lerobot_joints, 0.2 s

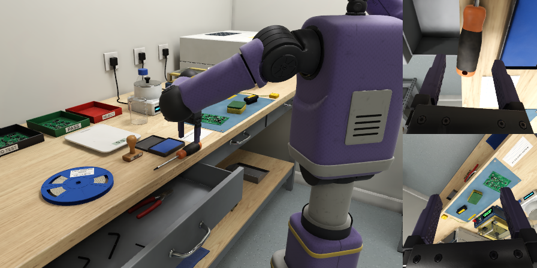R joints 151 -17 -145 29 -6 115 -144, 325 34 628, 1 0 -100, 0 100 0, 68. L joints 26 58 -27 100 60 -93 -28, 326 298 214, 2 1 -100, 77 64 2, 54. Torso joints 472. Camera -594 454 603, 91 -19 -38, -20 -98 1
{"right_j1.pos": 151.1, "right_j2.pos": -17.2, "right_j3.pos": -145.3, "right_j4.pos": 29.3, "right_j5.pos": -5.8, "right_j6.pos": 115.2, "right_j7.pos": -144.5, "right_grip.pos": 100, "left_j1.pos": 25.6, "left_j2.pos": 57.9, "left_j3.pos": -27.4, "left_j4.pos": 100.1, "left_j5.pos": 59.9, "left_j6.pos": -93.4, "left_j7.pos": -27.6, "left_grip.pos": 79, "t1.pos": 472.1}

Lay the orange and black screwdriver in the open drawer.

{"right_j1.pos": 151.2, "right_j2.pos": -17.2, "right_j3.pos": -145.3, "right_j4.pos": 29.3, "right_j5.pos": -5.8, "right_j6.pos": 115.2, "right_j7.pos": -144.5, "right_grip.pos": 100, "left_j1.pos": 24.4, "left_j2.pos": 54.8, "left_j3.pos": -30.0, "left_j4.pos": 95.9, "left_j5.pos": 56.0, "left_j6.pos": -89.2, "left_j7.pos": -28.8, "left_grip.pos": 79, "t1.pos": 472.1}
